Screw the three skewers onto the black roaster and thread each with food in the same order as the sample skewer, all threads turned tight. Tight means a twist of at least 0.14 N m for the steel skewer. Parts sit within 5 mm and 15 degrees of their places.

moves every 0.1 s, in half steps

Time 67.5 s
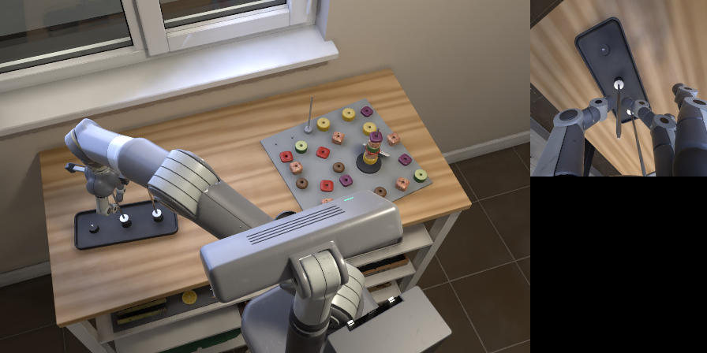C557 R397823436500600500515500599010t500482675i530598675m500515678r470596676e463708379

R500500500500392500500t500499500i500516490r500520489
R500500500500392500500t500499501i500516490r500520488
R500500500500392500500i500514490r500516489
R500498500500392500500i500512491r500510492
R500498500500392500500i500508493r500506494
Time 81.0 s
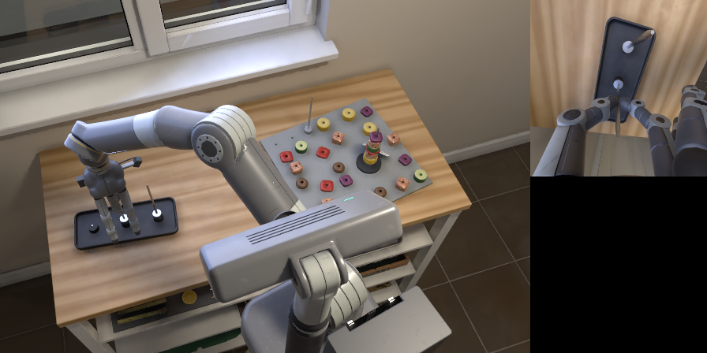C557 R396823436500600500538500408000t500486675i530609670m500510678r470611668e480710406

hold
Ri500495503r500497502
Ri500494503r500495503
R502500501500510500500
R502500501500548500500i500495502r500498501
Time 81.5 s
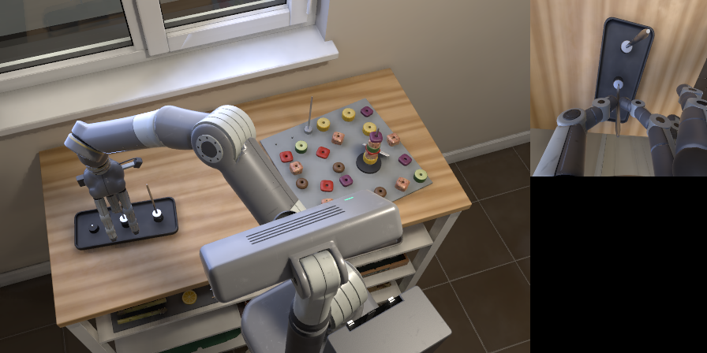C557 R396823436500600500535500406000t500486675i530603673m500510678r470602673e480710406

R502500501500586500500i500494503r500499500
R502500501500602500500
R502500501500604500500i500494502r500498501e484490469
R502500501500604500500r500496502
R502500501501604498500
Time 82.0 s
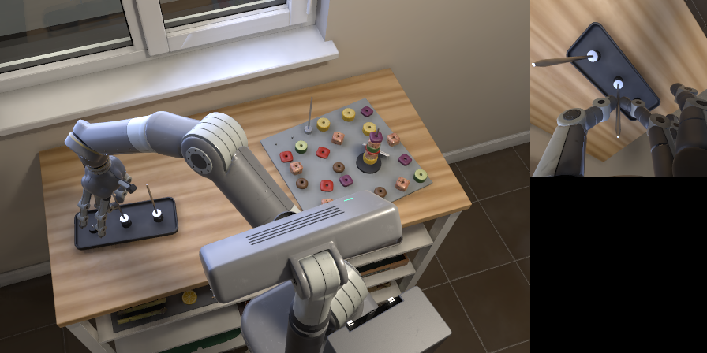C557 R396823436500600500439500421000t500487675i530594676m500510678r470599675e476708400

R502500501501604498500
R502500499500604500500
R502500499500606500500
R502500499500608500500r500498500
R502500499500608500500
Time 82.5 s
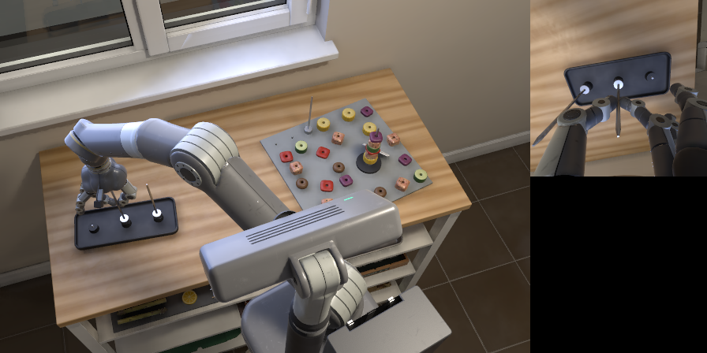C557 R396823436500600500401500512000t500487675i530594676m500510678r470596676e472707393

R502500499500608500500r500498501
R501500498500610500500
R501500498501610498500
R501500498500608500500
R501500498500606500500
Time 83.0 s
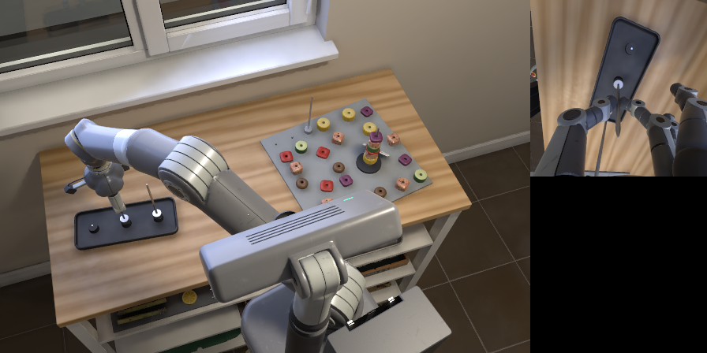C557 R397823436500600500452500588000t500487675i530594676m500510678r470595676e467707385

R501500498500608500500
R500500500500608500500t500512494m500480490
R501500498500608500500t500506498m500491496
R500500500500606500500t500499500m500501500
R500500500500576500500t500498500m500502500
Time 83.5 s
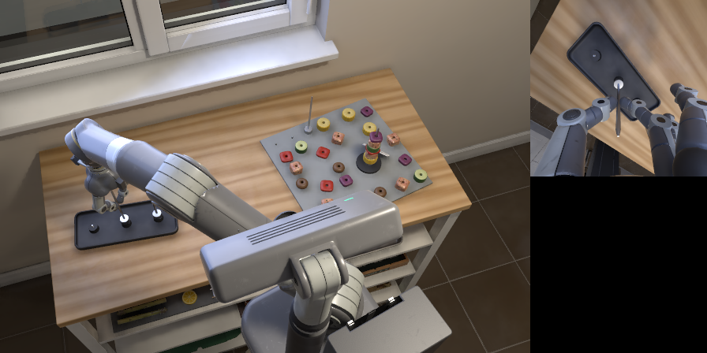C557 R397823436500600500558500581003t500485676i530594676m500512678r470595677e462709377

R500500500500532500500t500497500m500502500
R502500501500476500500t500496500m500503500
R500500500500422500500i500504498m500504500r500504498
R499500502500396500500t500499500
R499498502500392500500t500499500i500515492r500515492
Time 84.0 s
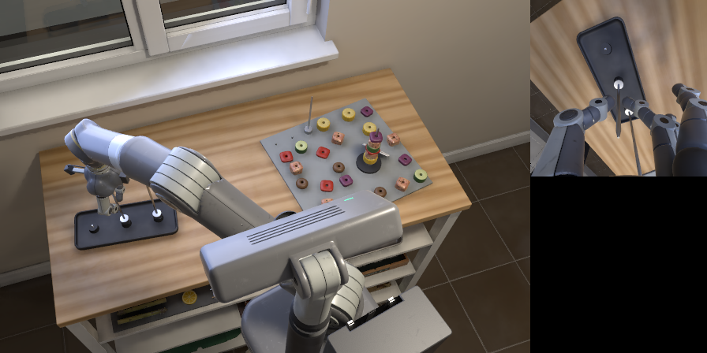C557 R397823436500600500509500600011t500482676i530597674m500516678r470599675e464708380

R500498500500392500500i500519490r500517490
R500498500500390500500i500521487r500519487
R500500500500390500500i500514490r500513490e514496525
R500500500500392500500i500509493r500510492
R500500500500392500500i500505496r500506495
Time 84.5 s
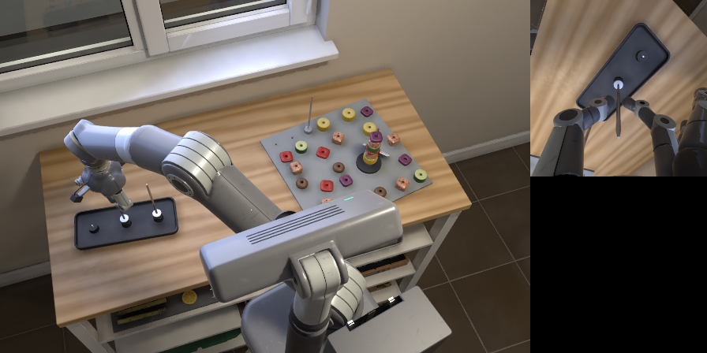C557 R396823436500600500424500565012t500481676i530622659m500517678r470621660e469706388

R502500501500392500500
R502500501498394499500i500501499r500502498
R500498500498396499500
R500500500500396500500
R500500500500396500500
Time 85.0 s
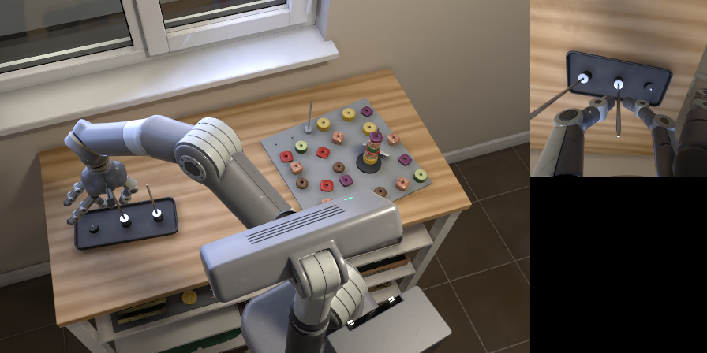C557 R397823436500600500410500457012t500481676i530623658m500517678r470624657e474707396

R500500500500398500500i500502498
R500500500500398500500
R502500499500398500500
R502500501500398500500
R500500500500396500500t500504500i500502498m500494500
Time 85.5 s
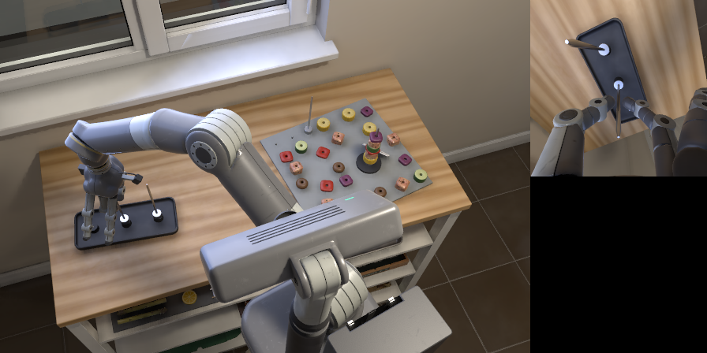C557 R397823436500600500477500403012t500481676i530623659m500517678r470625657e478708403

R500500500500396500500
R500500500500410500500t500504500m500494499
R500500500500452500500t500504500m500494499
R500500500500488500500t500501500m500498499
Rt500506497i500501499m500489495r500497503
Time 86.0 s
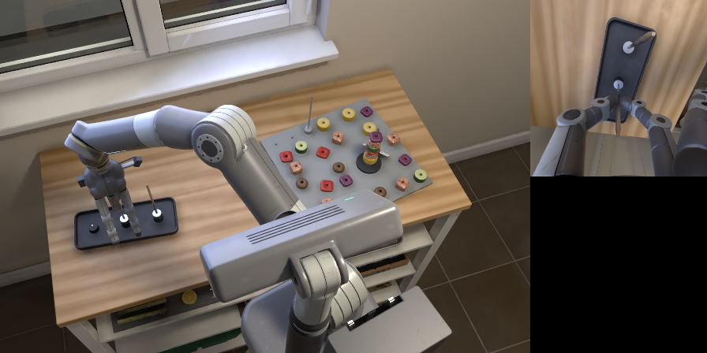C557 R397823436500600500539500408003t500485676i530622660m500511678r470625657e480710406

Rt500511495i500497502m500481491r500493506
Rt500514493i500493505m500477488r500493506
Ri500492506r500492506
R500498500500514500500i500495503m500478489r500492506
R500498500500552500500i500498501r500492506
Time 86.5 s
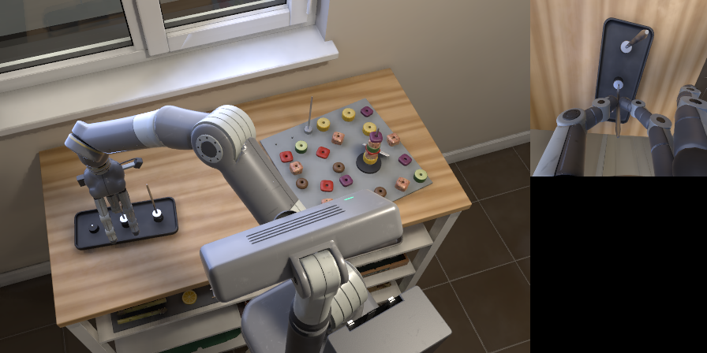C557 R397823436500600500529500404000t500487675i530607671m500510677r470613666e480710406

R500498500500588500500r500492505
R500498500500602500500i500503498r500492505
R500498500500604500500r500492505
R500498500500604500500r500492505
R500498500502602501500
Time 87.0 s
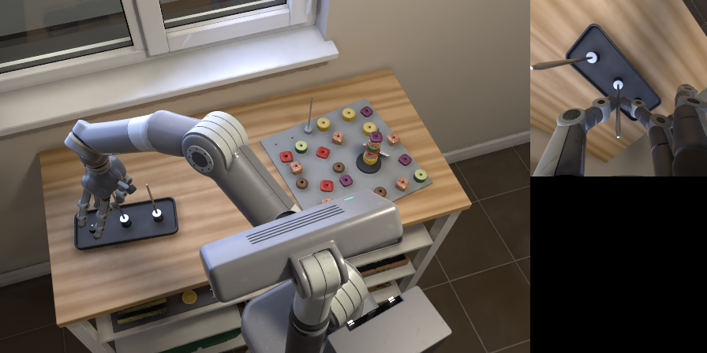C557 R396823436500600500436500423000t500487675i530605672m500510677r470601674e476708400

R502498501502602501500e482492468
R502498501500604500500
R500498500500604500500
R502498501500606500500
R502498501500608500500
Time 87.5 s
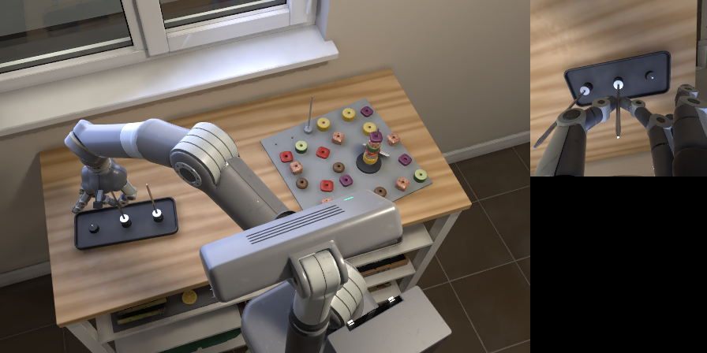C557 R396823436500600500401500514000t500487675i530605672m500510677r470599675e472706393

R502498501500608500500
R502498501500608500500
R502498501500608500500
R502498501500608500500
R502498501500606500500
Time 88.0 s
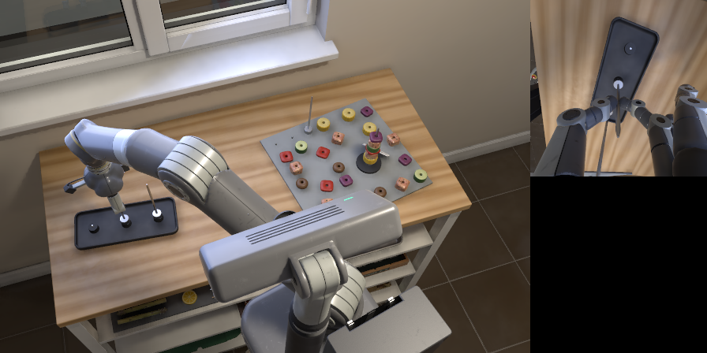C557 R396823436500600500464500593000t500487675i530605672m500510677r470599675e467707385

R502498499500606500500
R502498499500608500500t500511495i500503498m500481491r500499500
R502498499500608500500t500505498i500501499m500492497
R501498498500604500500t500499500i500501500m500501500r500501500
R500498500500572500500t500498500m500502500r500501500
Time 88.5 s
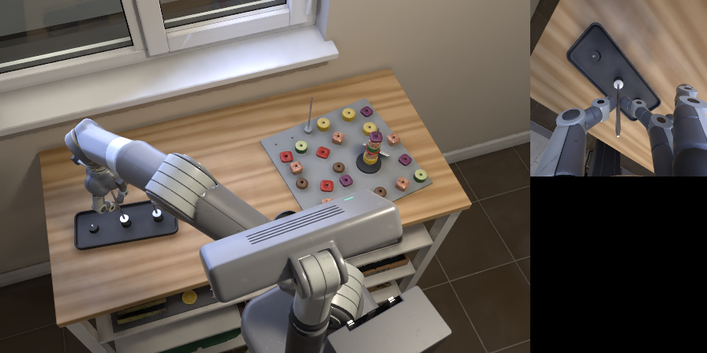C557 R397823436500600500559500581003t500485675i530604673m500512678r470600675e462709377

R500498500500528500500t500497500i500502499m500502500
R502500501500470500500t500497500m500502500
R502500501500418500500i500501500m500503500r500501499
R499500502500394500500t500499500i500501500
R500500500500390500500i500509493m500502500r500513492
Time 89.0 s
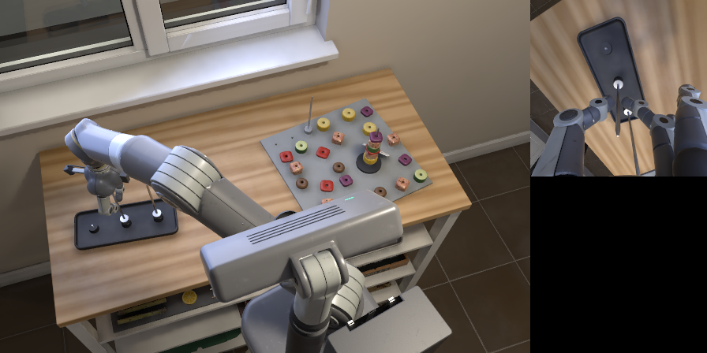C557 R397823436500600500517500598009t500482675i530606672m500515678r470600674e464708380

R500500500500392500500t500499500i500512491m500502500r500516490e514496525
R500498500500392500500i500515489r500516489
R500498500500392500500i500511491r500513490
R500500500500392500500i500507494r500509492
R500500500500392500500r500506495
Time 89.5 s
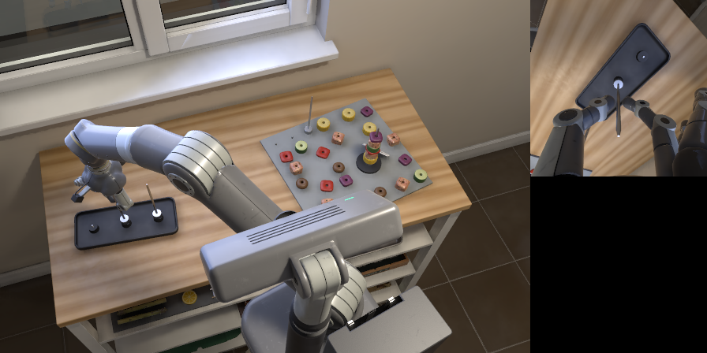C557 R396823436500600500416499555012t500481675i530623658m500517678r470622659e469706388

R500500500498392499500i500502498
R500500500498394499500
R500500500500396500500
R500498500500396500500
R501500498500396500500
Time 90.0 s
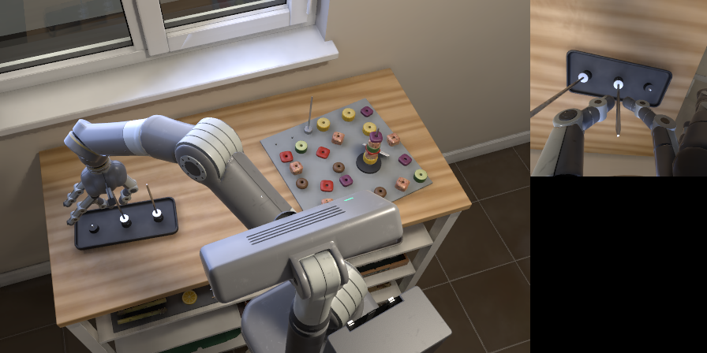C557 R396823436500600500410500456012t500481675i530624657m500517678r470624657e474707396

R502500501500398500500
R502500501500398500500
R500500500500398500500
R500500500500398500500
R500500500500398500500t500504501m500495500
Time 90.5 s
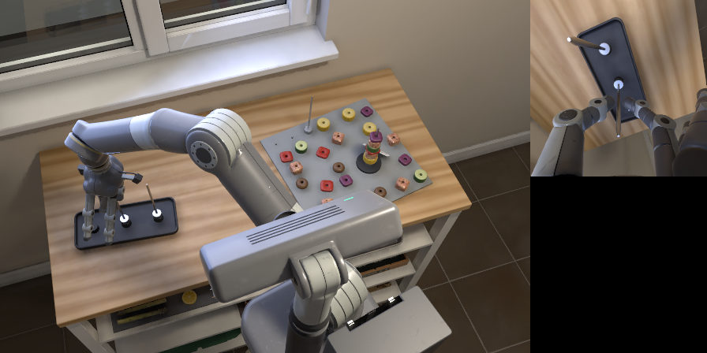C557 R397823436500600500489500401012t500482675i530624657m500517678r470624657e478708403

R500500500500396500500
R500500500500414500500t500504500m500495500
R502500501500456500500t500505500m500495500
Rt500506500m500498500
R500500500500500500500t500505498i500499501m500493497r500499501
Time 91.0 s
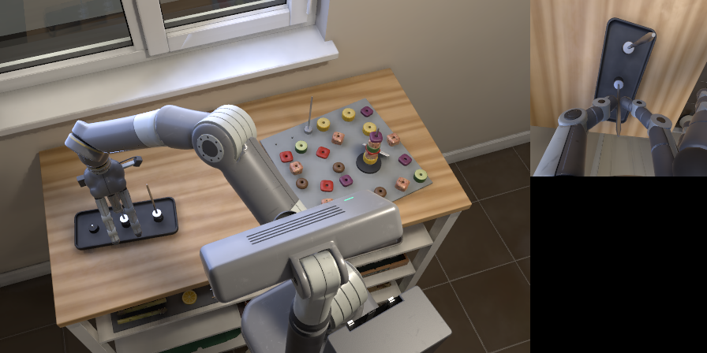C557 R397823436500600500539500408002t500486677i530624657m500512679r470624657e480710406

Rt500509495i500494505m500484492r500495505
Rt500514492i500493506m500476487r500493506
Ri500492506m500477488r500492507
Rt500514493i500492506r500491507
R500498500500504500500t500514494i500492506r500493505
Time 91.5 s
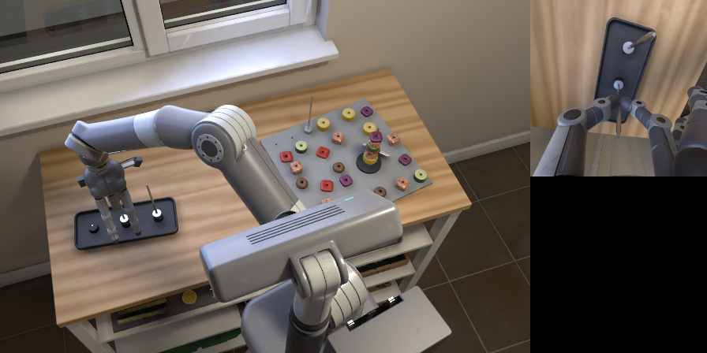C557 R397823436500600500539500408000t500487675i530614665m500510677r470613667e480710407

R500498500500536500500i500492505r500494504
R501498498500578500500i500492505
R501498498500600500500i500492505r500496502
R500498500500604500500i500492505m500478489r500495503
R500498500500604500500i500492504r500495503
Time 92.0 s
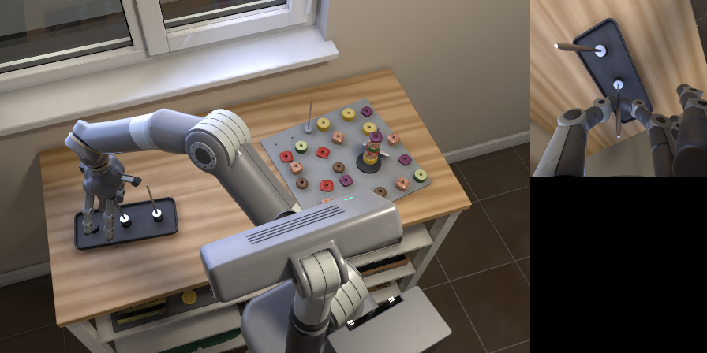C557 R397823436500600499460499408000t500487675i530602673m500510677r470605672e478708402

R500498500502604501500i500493503r500495503
R500498500502604501500
R500498500500604500500i500497502
R500498500500602500500e481496470
R500498500500602500500
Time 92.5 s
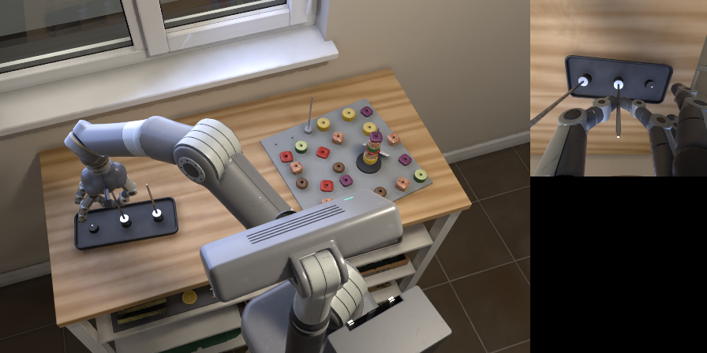C557 R396823436500600500401500485000t500487675i530595676m500510677r470601674e473707395

R500498500500604500500
R502498501500606500500
R502498501500608500500
R502498501500608500500
R502498501500608500500
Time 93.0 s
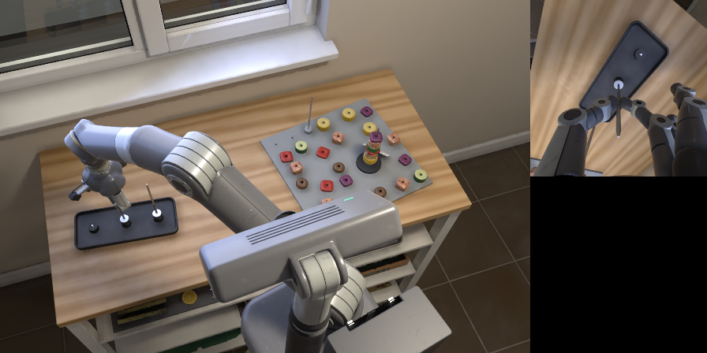C557 R396823436500600500438500578000t500487675i530595677m500510677r470601674e469707387

R502498501500608500500
R502498501500608500500
R502498501500608500500
R502498501500610500500t500509496m500486494
R500498500500610500500t500502499m500498499
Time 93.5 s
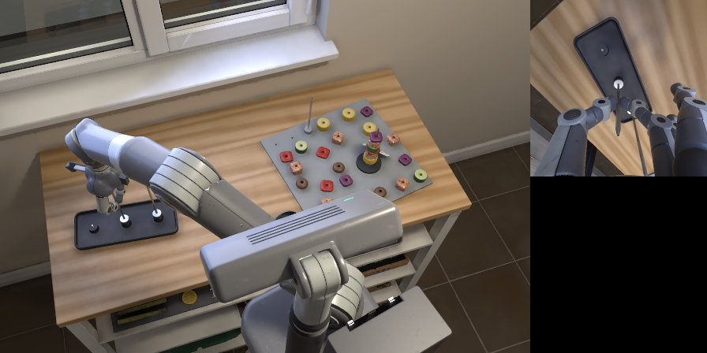C557 R397823436500600500538500592000t500487676i530595677m500510677r470601674e464708380

R500498500500590500500t500499500m500501500
R500498500500546500500t500498500m500503500
R500500500500512500500t500497500m500503500
Rt500494500i500505497m500506500r500504497
Rt500485500i500516491m500514500r500513491
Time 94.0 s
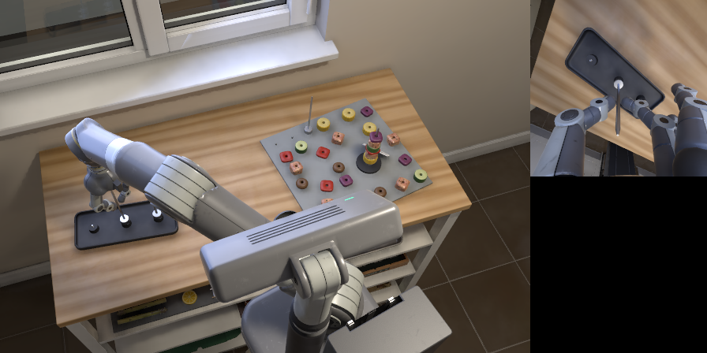C557 R397823436500600500565500576012t500481676i530598675m500517678r470603673e462709376

Ri500522486m500513500r500515490
Ri500518488r500515489
Ri500514490m500504500r500511491
Ri500509493r500508494
Rm500501500r500505496
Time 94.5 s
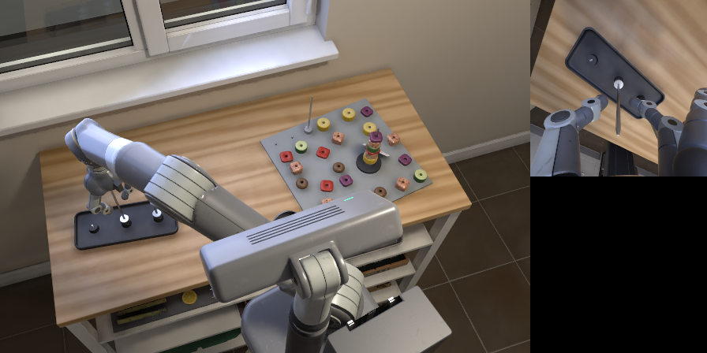C557 R397823436500600500565500576035t500470676i530623659m500528678r470622659e462709376

hold
Ri500504496
Rr500503497
R500500500499490496500
R499500502496476491500
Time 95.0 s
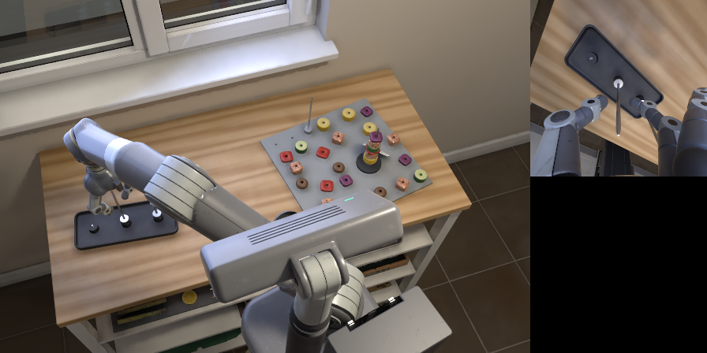C557 R397823436502600499560499580035t500469676i530622660m500528678r470622660e461709377

R497500503495458482500
R495500503494442476500
R494506498497434472500r500504496
R495514496500430471500
R495524495504428472500
